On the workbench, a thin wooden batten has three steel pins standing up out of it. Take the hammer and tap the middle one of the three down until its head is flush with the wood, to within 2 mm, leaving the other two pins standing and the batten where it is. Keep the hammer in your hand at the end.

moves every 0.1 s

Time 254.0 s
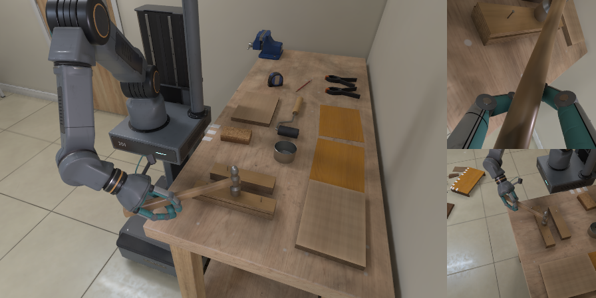C539 R467639361578562500525469408006t500506633i512506647m487495649e421539409

R521408509510500469500m500499500
R512444506506500481500m499500500
R491525498498500507500m500499500
R474595492490500531500
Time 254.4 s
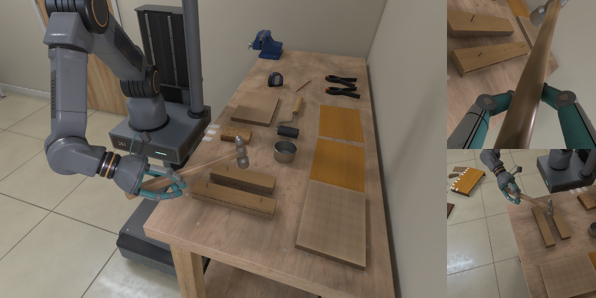C539 R471623362588548503520470407007t500506633i512506647m486495649e420534414

R476586493491500528500
R496505500500500501500
R511439506507500480500
R509446505506500482500m500499500
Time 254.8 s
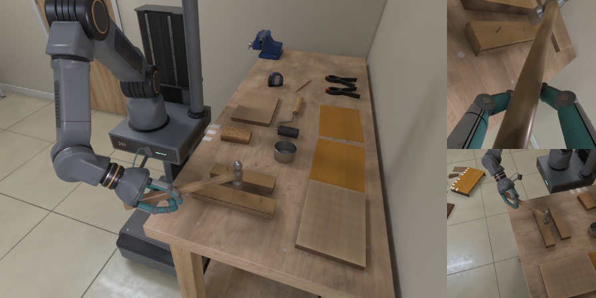C539 R468636361580560501524469408006t500505633i512506647m487495649e420537411

R500483502502500494500m499500500
R494508499m500499500
hold
Rm501500500
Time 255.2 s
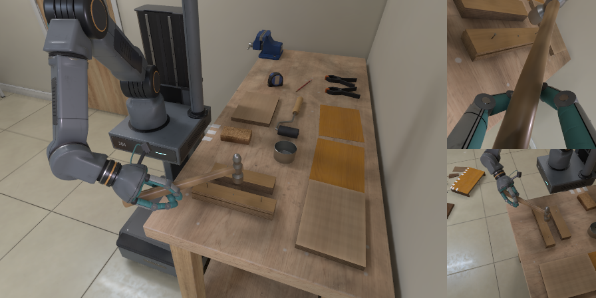C539 R468632361582557501523469408006t500505634i512506647m486494650e419536412

hold
hold
R494489500
R489479498
R484470496
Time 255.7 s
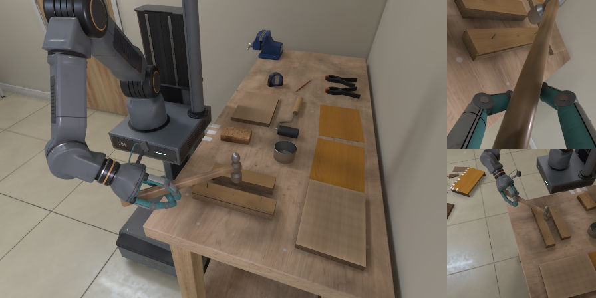C539 R467630361582557501523469408005t500504635i512506647m487495650e419535413

R482467495
R481466495
R482468496
R487476497
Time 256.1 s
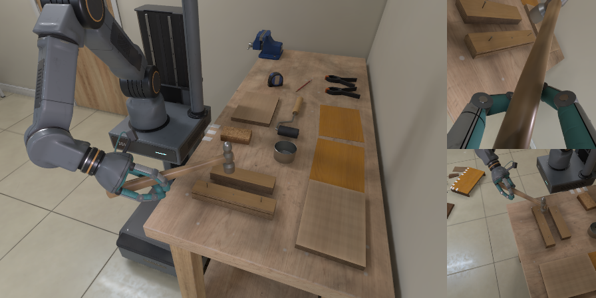C539 R461620359582557501523469408005t500503635i512506647m487495650e416532417

hold
hold
hold
hold
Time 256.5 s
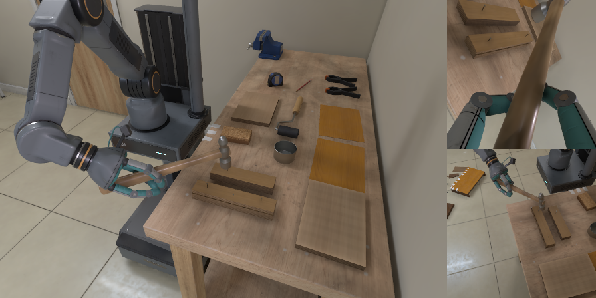C539 R460617359582557501523469408004t500503636i512506647m487495650e416531418

hold
hold
R499498501
hold
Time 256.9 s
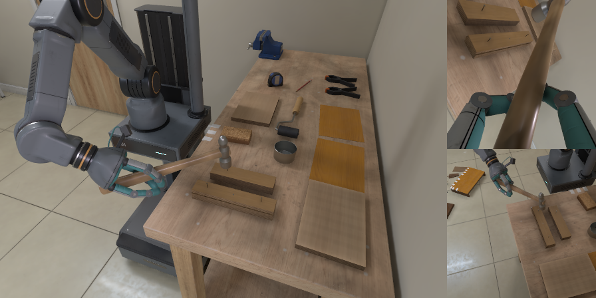C539 R460617359582557501523469408004t500502636i512506647m487495650e416531418

hold
hold
hold
hold
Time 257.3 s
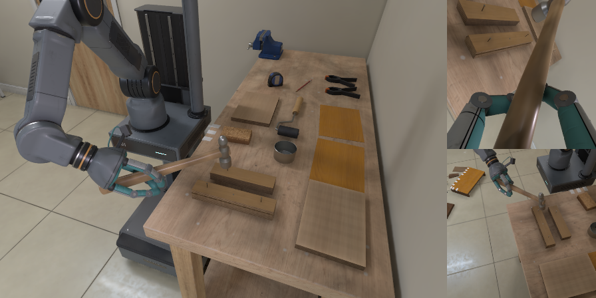C539 R460617359582557501523469408004t500502636i512506647m487495650e416531418

done
